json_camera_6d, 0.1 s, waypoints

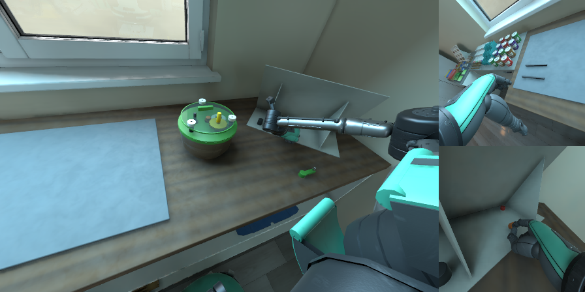R 292 -45 725, 5 31 95, 100 -7 -3, 0, tips 33 78 95, 29 110 121, 5 40 64, -10 38 59, -22 38 54. L -548 179 66, -11 71 70, 90 38 -24, 96, tips 15 12 123, 21 -106 124, 4 -106 125, -13 -107 122, -28 -104 102. Base. Head -35 35. Camera 449, 12 -71 -70
{"right": {"position": [0.292, -0.045, 0.725], "rotation": [-0.061, -0.947, 0.317, 0.997, -0.075, -0.030], "gripper": 0.000, "thumb": [0.033, 0.078, 0.095], "index": [0.029, 0.110, 0.121], "middle": [0.005, 0.040, 0.064], "ring": [-0.010, 0.038, 0.059], "little": [-0.022, 0.038, 0.054]}, "left": {"position": [-0.548, 0.179, 0.066], "rotation": [0.429, -0.601, 0.675, 0.896, 0.376, -0.235], "gripper": 0.096, "thumb": [0.015, 0.012, 0.123], "index": [0.021, -0.106, 0.124], "middle": [0.004, -0.106, 0.125], "ring": [-0.013, -0.107, 0.122], "little": [-0.028, -0.104, 0.102]}, "base": [0.000, 0.000, 0.000], "head": [-0.605, 0.610]}

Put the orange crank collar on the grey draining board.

{"right": {"position": [0.276, -0.042, 0.721], "rotation": [-0.066, -0.946, 0.317, 0.997, -0.079, -0.028], "gripper": 0.000, "thumb": [0.033, 0.078, 0.095], "index": [0.029, 0.109, 0.122], "middle": [0.005, 0.040, 0.064], "ring": [-0.010, 0.037, 0.059], "little": [-0.022, 0.038, 0.054]}, "left": {"position": [-0.548, 0.179, 0.065], "rotation": [0.431, -0.599, 0.675, 0.895, 0.376, -0.238], "gripper": 0.096, "thumb": [0.015, 0.012, 0.123], "index": [0.021, -0.106, 0.124], "middle": [0.004, -0.106, 0.125], "ring": [-0.013, -0.107, 0.122], "little": [-0.028, -0.104, 0.102]}, "base": [0.000, 0.000, 0.000], "head": [-0.609, 0.605]}
